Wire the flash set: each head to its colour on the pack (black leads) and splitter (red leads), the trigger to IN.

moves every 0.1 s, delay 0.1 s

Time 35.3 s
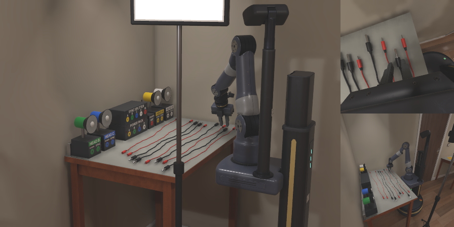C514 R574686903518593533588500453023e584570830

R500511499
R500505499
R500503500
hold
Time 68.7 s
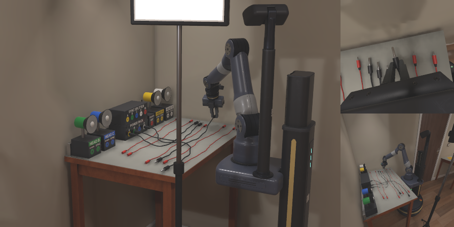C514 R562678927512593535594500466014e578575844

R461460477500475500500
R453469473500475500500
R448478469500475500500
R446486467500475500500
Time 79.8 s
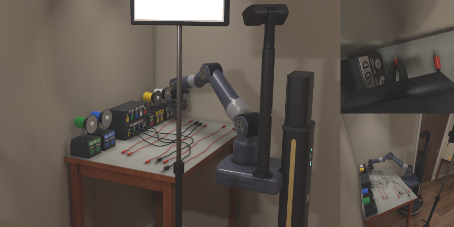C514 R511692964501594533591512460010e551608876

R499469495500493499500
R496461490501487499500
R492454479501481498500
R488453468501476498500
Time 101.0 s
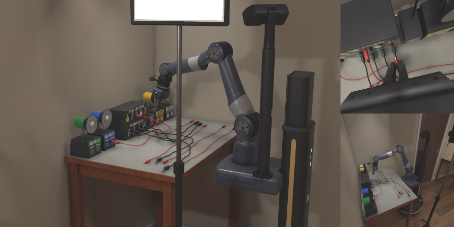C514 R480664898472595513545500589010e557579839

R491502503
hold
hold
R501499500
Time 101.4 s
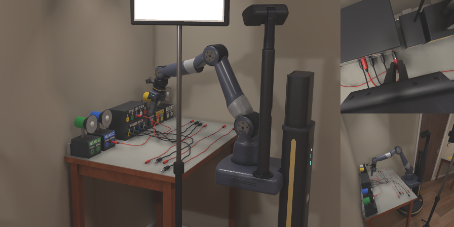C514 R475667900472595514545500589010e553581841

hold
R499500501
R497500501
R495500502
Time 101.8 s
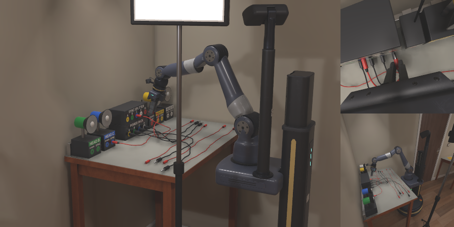C514 R475667900472595514545500589010e553582841

R494499503
R493499504
R491499505
R490499506
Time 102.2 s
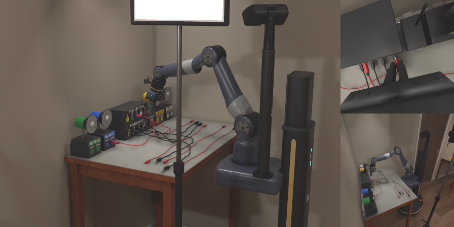C514 R472667901473595514545500589010e551583843

R489499506
R490499506
hold
R496499503
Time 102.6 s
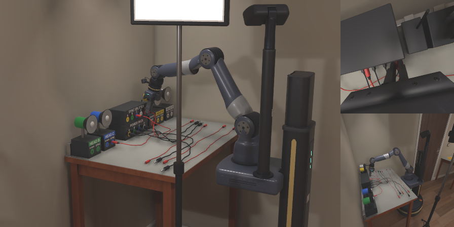C514 R470667903475596513545500589010e548586845

R501499500
R503499499
hold
hold
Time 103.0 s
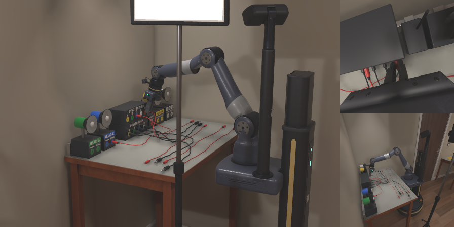C514 R470667903472595514545500589010e549584844

R502499499500500500510
R502499499500500500507
hold
hold
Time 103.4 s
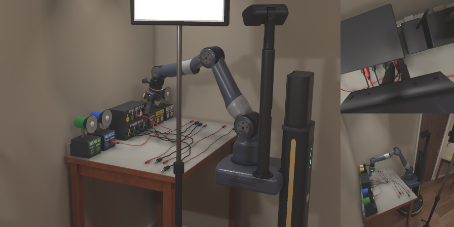C514 R470667902472595514545500589017e549584843

R503497501500500500511
R506491503
R511486507
R520487515500503501500
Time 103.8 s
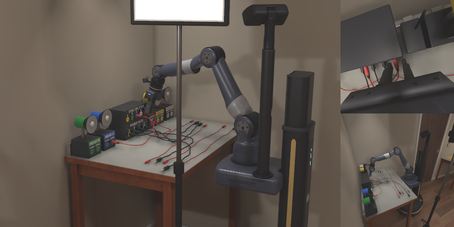C514 R472666903472595514545500589028e550584843

R527490522500507501500
R531494526500514500500
R532496528501520500500
R531499529501524500500
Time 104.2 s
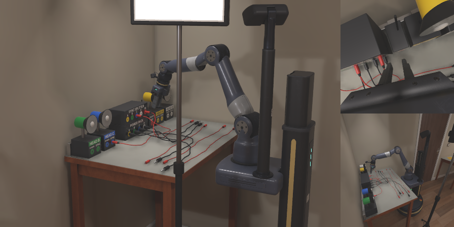C514 R480662910473595516552500585028e556581845

R531501529501527500500
R532502529502528500500
R532503529502527500500
R532504529501527501500
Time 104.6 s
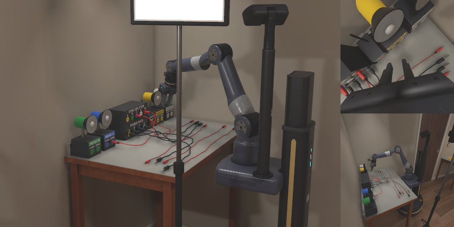C514 R496662925482594528583499555028e559581847

R531504528501527501500
R531505527501527500500
R531507527501527500500
R531510527502527500500
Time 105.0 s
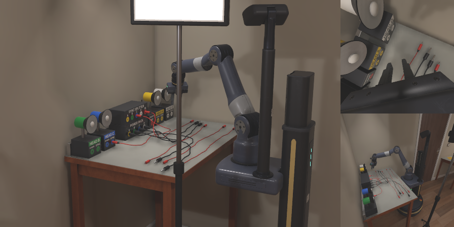C514 R510664937495594534599499517028e561583852

R531513527502527500500
R529517525501527500500
R526521522501525501500
R522526518501521500500
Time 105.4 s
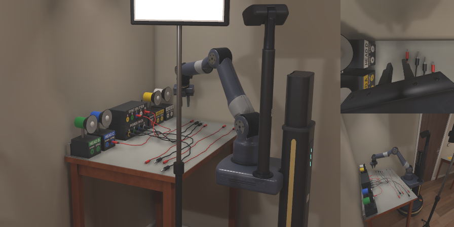C514 R523670949509593535597499476028e560588860

R516528513501515500500
R509525507501508500500
R504518502
R501508500
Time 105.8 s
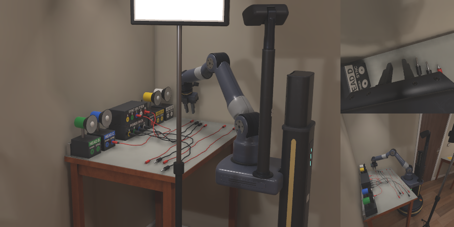C514 R530682955517593533589500454028e558595867

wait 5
R500499499
hold
hold
R503502491500501500491
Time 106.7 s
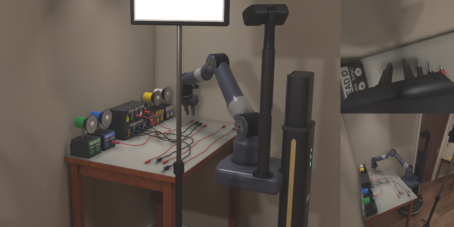C514 R530684955517593533589500454028e558596868

R505506484500502500500
R504512485
R503517490500501500500
R502517494500501500500
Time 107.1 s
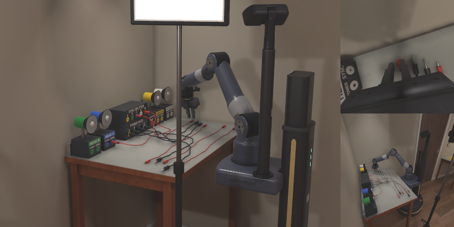C514 R531688950518593533588500452019e559594866

R501511497
R500506499
R501502499500500500481
hold
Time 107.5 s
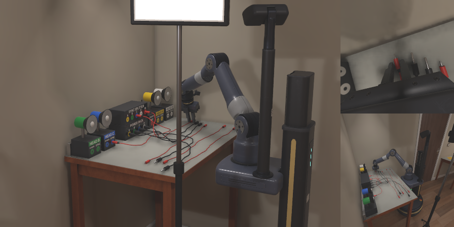C514 R532693949518593533587500451019e558595867

R500500500
hold
R500499500
R500492500
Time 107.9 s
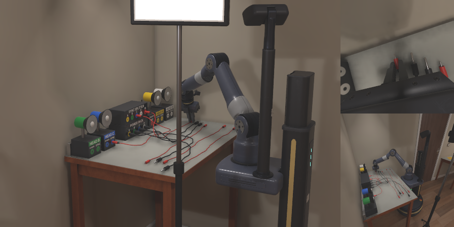C514 R532692949518593533587500451011e558595867

R500482499500499501500
R499471498500494500500
R497464497500488500500
R494460495500482500500
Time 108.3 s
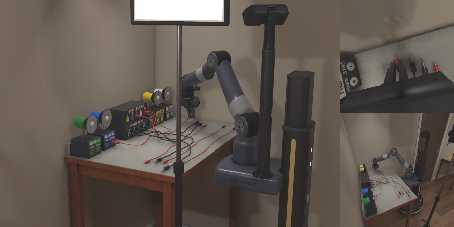C514 R531683949516593534590500457011e559592864

R491458492500477500500
R486459487500475500500
R482462483500474500500
R478469478500474500500
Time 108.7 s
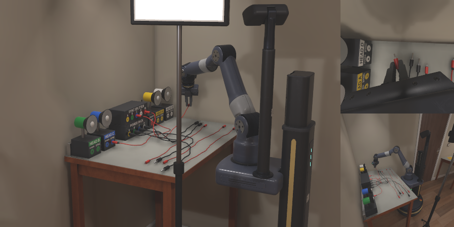C514 R526666945503593537600500491011e564583855

R473476473500474500500
R470485469500474500500
R469492468500474500500
R468499467500474500500
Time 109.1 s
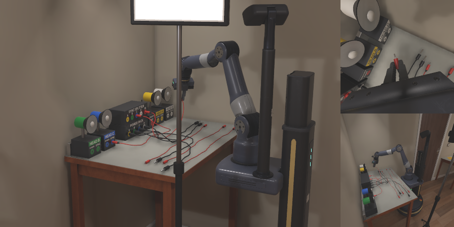C514 R514657933489593536595500530011e567578846

R468503467500474501500
R468509468500474501500
R469514470500474500500
R473523476499474500500
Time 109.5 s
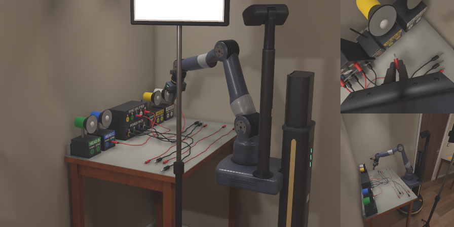C514 R501658920477592530579500561011e566576841

R477531482499475500500
R484538491500480500500
R489541499500486500500
R490539504500492500500
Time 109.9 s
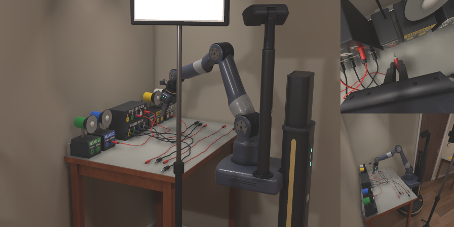C514 R490672912468593519552500585011e560579844

R489531506
R488521506
R489511505
R494504503
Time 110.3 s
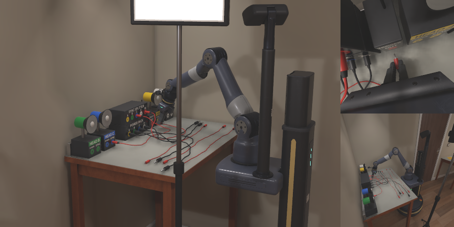C514 R485686915467593517546500589011e553586851

R499500501500500501500
R501498500
hold
hold
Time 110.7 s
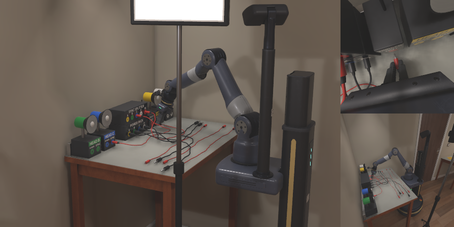C514 R484687915466593517546500589011e552587852

R499499501
R497499502
R495499502
R494499503
R492500504
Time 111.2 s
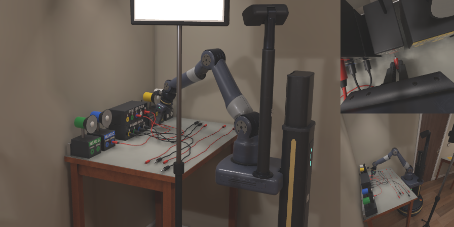C514 R482687916466593517546500589011e551588853

R491499505
R489499506
R488499506
R490499506
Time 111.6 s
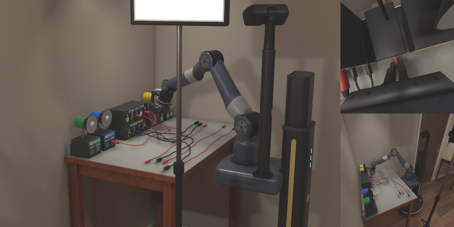C514 R479687918467593516546501589011e549590854

R493499504
R498499502
R502499500
R503499499
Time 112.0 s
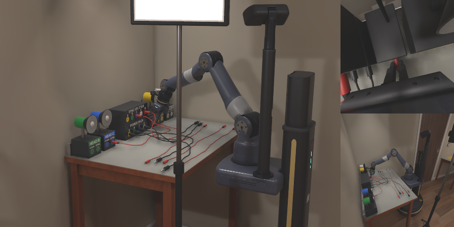C514 R479687918467593516546501589011e549591855

hold
hold
R502499499500500500510
R502499499500500500507
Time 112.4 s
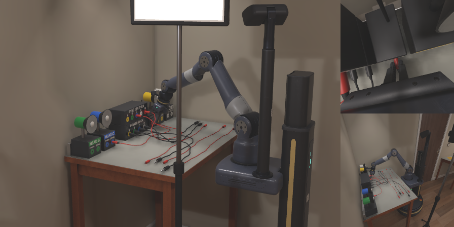C514 R479687918466593517546500589011e549590854

hold
hold
R502495500500500500511
R504487500
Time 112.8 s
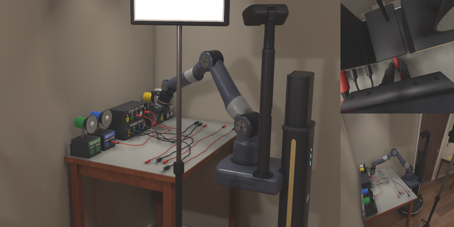C514 R479687918466593517546500589018e549590854

R509481501500501500500
R516480504500503500500
R521483507500509500500
R524486509500517500500
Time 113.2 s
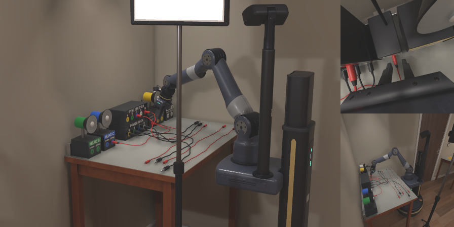C514 R483680919467593518548501588029e553587852

R526489510500522500500
R528492511500526500500
R528495512500527500500
R529496512500528500500
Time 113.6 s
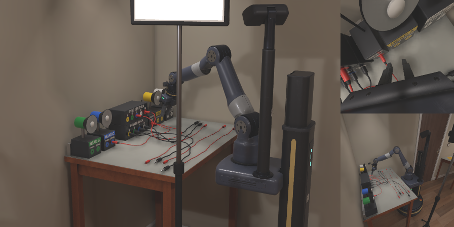C514 R494675923474593527573501569029e558583849

R529497512500528500500
R529499511500528499500
R529500511500528499500
R528500511500528500500
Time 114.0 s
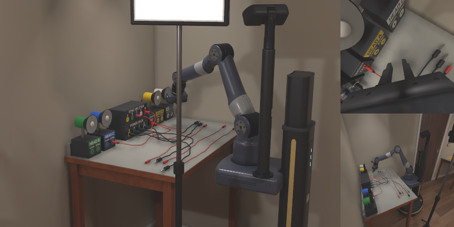C514 R507675928488593535595500532029e561581848

R529500511500528500500
R529502511500528500500
R529503510500528500500
R529504509500528500500
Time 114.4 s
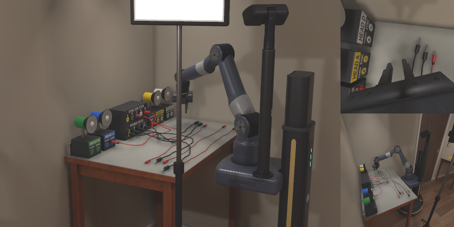C514 R519675933504593537600500490029e562582850

R528507509500525500500
R525510509500520500500
R521514507500514500500
R514517504501507500500
